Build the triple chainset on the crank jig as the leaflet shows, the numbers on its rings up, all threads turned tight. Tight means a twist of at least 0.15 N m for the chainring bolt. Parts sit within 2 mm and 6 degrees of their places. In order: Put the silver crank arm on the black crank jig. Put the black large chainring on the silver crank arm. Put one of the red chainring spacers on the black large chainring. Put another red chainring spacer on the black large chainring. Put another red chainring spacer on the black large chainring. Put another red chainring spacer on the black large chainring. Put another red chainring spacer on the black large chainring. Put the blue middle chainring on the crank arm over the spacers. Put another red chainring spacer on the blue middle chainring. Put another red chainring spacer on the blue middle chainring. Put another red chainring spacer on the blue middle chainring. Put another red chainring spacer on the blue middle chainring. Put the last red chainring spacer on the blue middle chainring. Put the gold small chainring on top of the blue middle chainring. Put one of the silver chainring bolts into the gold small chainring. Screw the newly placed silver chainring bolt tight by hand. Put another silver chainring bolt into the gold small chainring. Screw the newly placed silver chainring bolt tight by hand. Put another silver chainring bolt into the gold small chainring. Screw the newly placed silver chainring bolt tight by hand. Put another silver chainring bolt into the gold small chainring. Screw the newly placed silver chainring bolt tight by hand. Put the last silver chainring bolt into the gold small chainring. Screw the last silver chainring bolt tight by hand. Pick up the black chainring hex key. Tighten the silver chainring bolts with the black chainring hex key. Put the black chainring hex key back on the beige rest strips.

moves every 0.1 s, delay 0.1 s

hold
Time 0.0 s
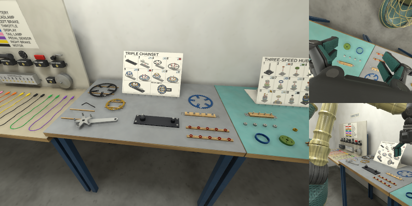C536 R636562328500600499400500505112e534461281

Re503497495
Re509493488
Re509494487
hold
hold
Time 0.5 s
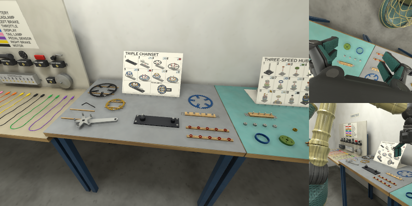C536 R636562328500600499400500505112e536459278

hold
hold
hold
B500500502
B500500508
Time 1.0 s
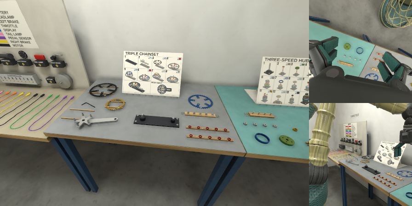C536 R636562328500600499400500505112e537459277

B500500517
B500500525
R498499501 B500500533
B500500541
B500500548
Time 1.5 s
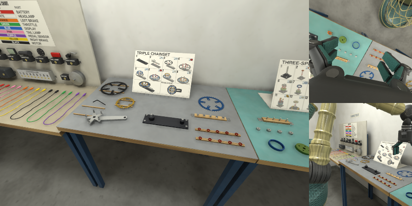C536 R636562328500600499400500505112e537459276

R499500501 B500500554
B500500560
B500500565
B500500571
B500500574
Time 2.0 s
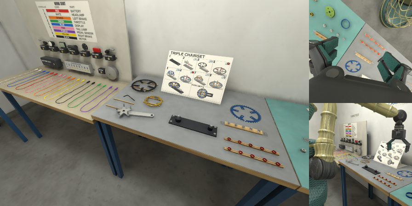C536 R636562328500600499400500505112e538459276

R499499500 B500500577
R499500500 B500500581
B500500582
B500500583
R499499500 B500500583
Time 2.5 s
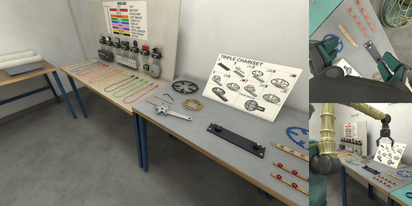C536 R636562328500600499400500505112e538459276

B500500581
B500500579
B500500577
B500500574
B500500570
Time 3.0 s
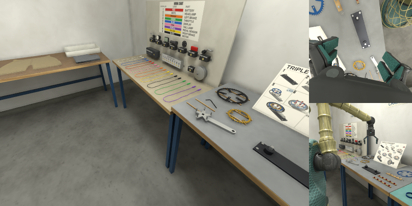C536 R636562328500600499400500505112e538459276

B500500565
R500500499 B500500560
B500500553
R501499499 B500500546
B500500539
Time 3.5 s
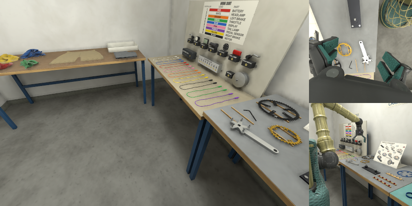C536 R636562328500600499400500505112e537459276

R500500499 B500500532
R500500499 B500500523
B500500515
R501500498
B504500501
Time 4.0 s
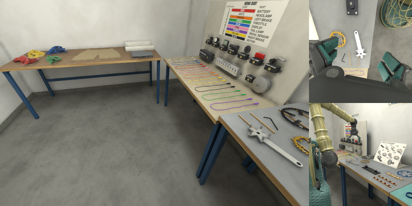C536 R636562328500600499400500505112e537459277

B512500500
B522500500
B533500500
B541500500
B549500500
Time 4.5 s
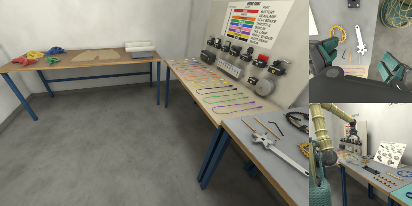C536 R636562328500600500400500505112e537459275

B556500500
B562500500
B565500500
B568500500
B567500501
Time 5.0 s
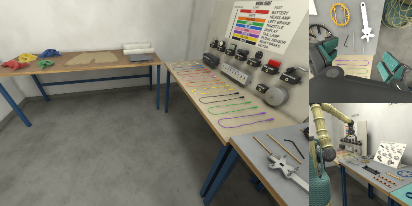C536 R636562328500600500400500505112e537459277

B567500501
B565500500
B559500500
B554500501
B546500501
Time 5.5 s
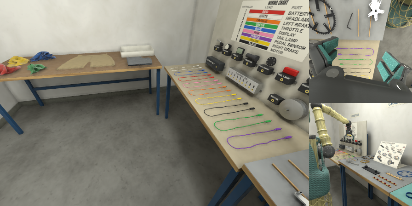C536 R636562328500600499400500505112e537459274

B537500500
B528500500
B518500500
B508500500
B502500497
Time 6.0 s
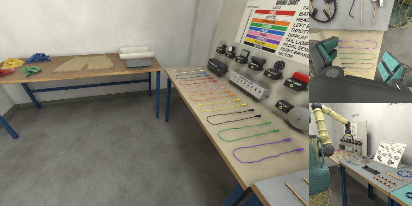C536 R636562328500600499400500505112e537459276

B500500492
B499500485
R500500501 B499500479
R500499499 B500500473
B500500466
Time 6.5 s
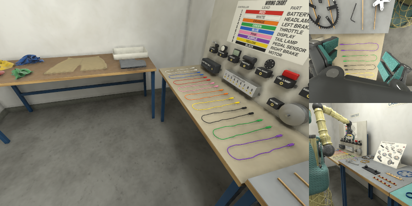C536 R636562328500600499400500505112e536459277

R500500499 B500500460
R501500499 B500500455
B500500450
B500500444
B500500439
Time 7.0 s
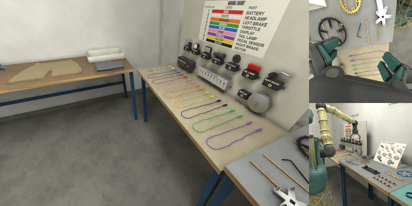C536 R636562327500600499400500505112e536458277

R500500499 B500500436
B500500432
B500500427
R500499499 B500500425
B500500422
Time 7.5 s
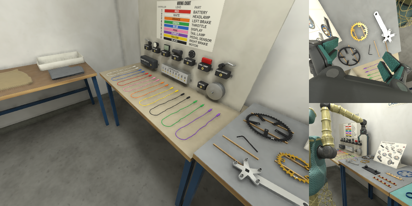C536 R636562327500600499400500505112e535458278

B500500420
B500500418
B500500416
B500500415
B500500414
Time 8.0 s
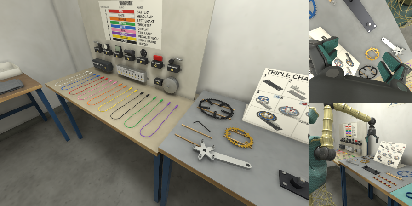C536 R637562327500600499400500505112e535458278

R500500499 B500500415
B500500416
B501500418
B501500419
B500500420
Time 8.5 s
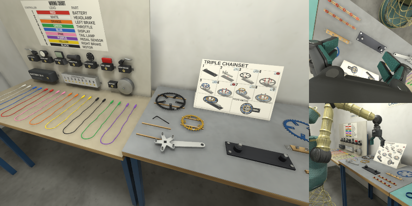C536 R637562327500600499400500505112e535458278

B500500423
R499499500 B500500426
B500500429
B500500433
B500500438
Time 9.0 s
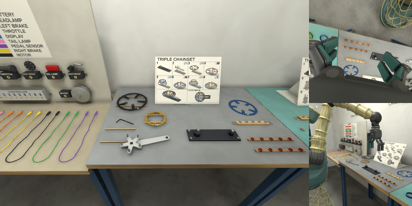C536 R637562327500600499400500505112e537458276

B500500441
B500500446
B500500451
R499500500 B500500458
R498500501 B500500463
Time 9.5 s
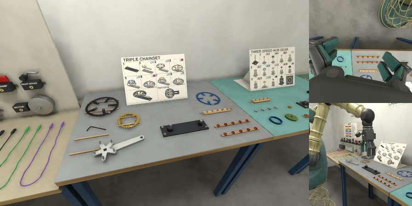C536 R637562327500600500400500505112e536458277

B500500469
B500500475
B500500481
B500500488
R499499501 B500500495
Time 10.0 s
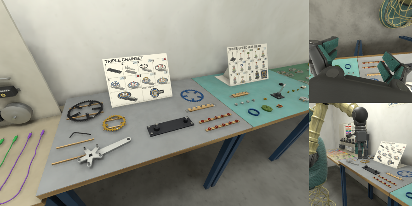C536 R636562327500600500400500505112e537458277

hold
hold
R499500500
hold
hold
R491503504500501500497
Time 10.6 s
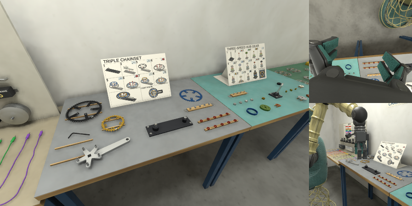C536 R636562328500600499400500505112e537459277

R482507509500502500491
R470512515500504500500e483503500
R460516520500506500491e485500493
R453519523500507500500e491496484
R447522526500507500490e495495482
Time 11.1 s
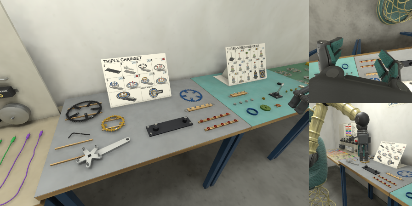C536 R621568335500600499401501512095e530460276

R445522528501508500500e496496486
R444523529501508501491e498497491
R443523529501508501500e501498494
R444523528501508501490e500500499
R444522528501507501500e502501503
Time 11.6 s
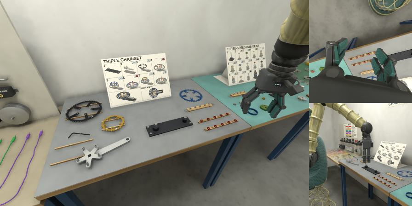C536 R592581350501600499404501527075e527458271

R444523529500507501491e505501506
R444523528501508501500e508502509
R444522527501508501493e511501511
R442521523501508501500e516500512
R440520520501509501494e512502512
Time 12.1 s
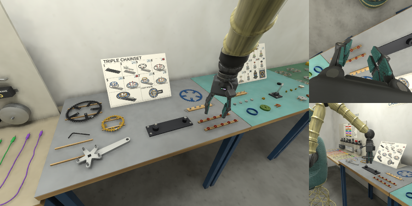C536 R561593364501600499409502540055e527460275

R438519515501509501500e509503511
R437517509501509501497e510502510
R435514502501509501500e511501508
R436512496500509501500e511501507
R436510490500509501500e510501505
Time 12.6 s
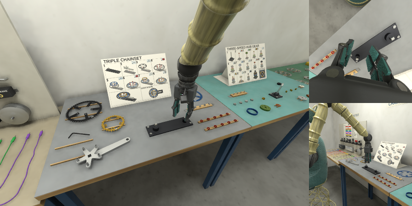C536 R527603368501600499417502555047e531461281

R436507485501509502500e502500502
R437506481501509502500e499500502
R437505478500510501500e501502505
R438505478500510501500e503504509
R438505478500509501500e502506513
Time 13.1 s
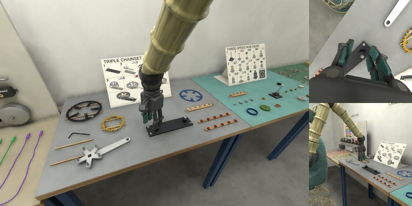C536 R493607359501600499428501569047e530462283

R438505478500509501500e500508516
R438505479500509501500e497510519
R438505479500509501500e496512522
R441505479500508501500e494515524
R450507482500507501500e493515523
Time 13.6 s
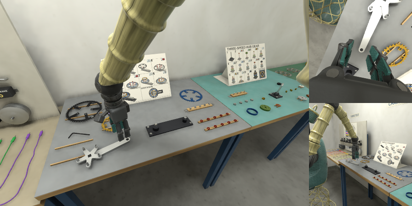C536 R460610346501600500440501580047e527467291

R463509487500506501500e494515522
R479512493e499513521
R493513499e501510516
R500509501e501505508
Re501502502
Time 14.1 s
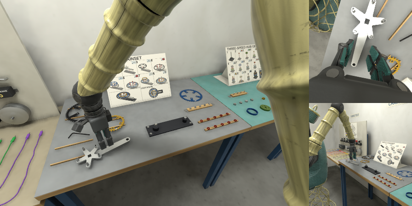C536 R446616342501600500446501584047e524474301

hold
hold
hold
hold
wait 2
R500507499500500500497
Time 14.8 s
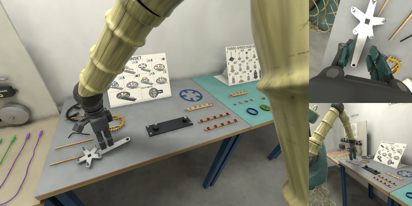C536 R446616342500600500446500584047e524474302

R501513499500500500495
R501517499e498508511
R501517499e503510517
R501517499e500510514
R500515500e495507508
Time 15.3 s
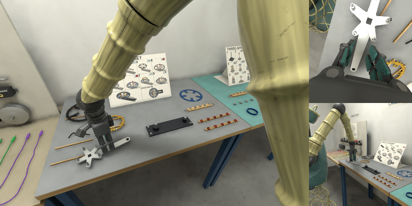C536 R447623341500600500446501584042e523478306

R499512499e497506507
R500508500e501506507
R501504500e502504505
hold
hold
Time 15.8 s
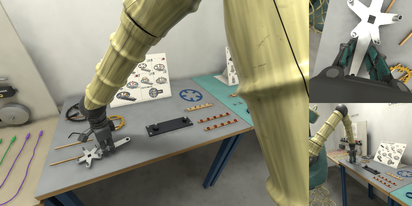C536 R447628341500600500446501584042e522481310

R500500500500499500460
R500500500500499500460
R500500500500500500461
hold
hold
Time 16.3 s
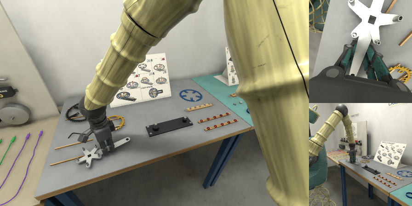C536 R447628341500600500445500584029e522481310

hold
R500491500
R501480500
R507467502
R515461505500502501500e532483489
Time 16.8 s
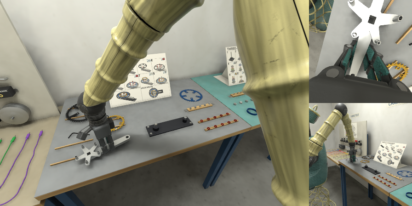C536 R447623341500600500445500584029e524479309

R531467510500504501500e541486493
R547479516500504500500e544489495
R556489519499505500500e546492497
R560496520499506500500e544495498
R560499521500506499500e541497498
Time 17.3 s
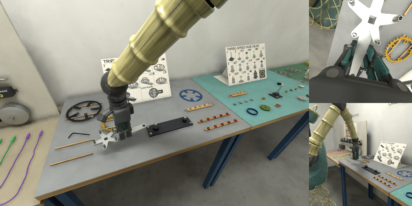C536 R469610349499600500452500587029e546472305

R561500521500506499500e541499498
R560500520500506499500e541500497
R560500521500506499500e541501495
R557499520500505499500e537502495
R551499517500505500500e533502495
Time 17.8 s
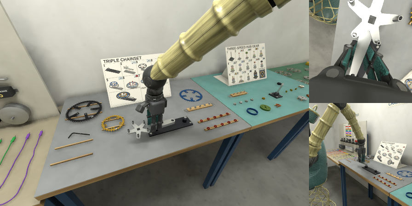C536 R502610360500600499461501592029e569472303

R540501513501504500500e524502497
R528504510501503499500e515503499
R513506505e504503502
R503507502e498502504
Re497501503
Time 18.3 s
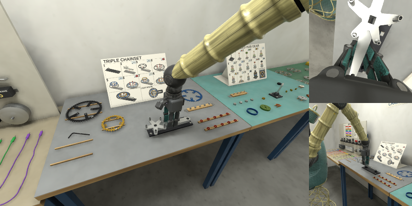C536 R518613366500600500466500594029e581473302

hold
hold
hold
hold
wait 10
R500500509
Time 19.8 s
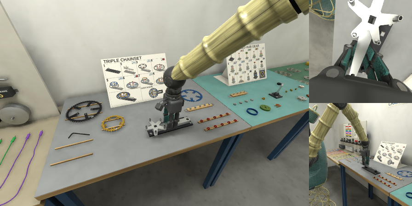C536 R517614366500600500466500594029e580474303

R501501518
R501502524
R501503525
R500503519
R500504511501500500500
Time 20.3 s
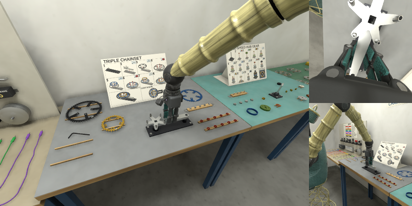C536 R518615376500600500466500594029e580477308

R500502504e501503503
hold
hold
hold
hold
hold
